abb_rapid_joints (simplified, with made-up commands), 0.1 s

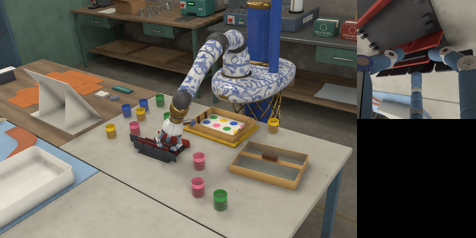R joints -23 68 -16 55 -9 62 -17, 666 63 62, 4 -40 -92, 80 56 -20, 40, tips 0 -28 147, 24 14 147, -24 14 147. Torso joints 578. Base. Camera 1557 1038 887, -62 -62 -47, -68 73 -8
MoveAbsJ [-22.5,68.3,-16.4,54.9,-8.9,62.1,-16.6], v10, fine, tool0;
g_MoveTo 39.6;
Set_thumb [0.0,-28.1,146.7];
Set_index [24.0,14.1,146.8];
Set_middle [-23.8,13.7,146.5];
Set_torso [578.2];
Set_base [0.0,0.0,0.0];

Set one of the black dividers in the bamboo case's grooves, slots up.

MoveAbsJ [-22.3,67.2,-16.2,55.6,-8.8,62.3,-16.9], v50, fine, tool0;
g_MoveTo 39.9;
Set_thumb [0.0,-28.1,146.8];
Set_index [23.8,13.8,146.7];
Set_middle [-24.1,13.6,146.7];
Set_base [0.0,0.1,0.0];
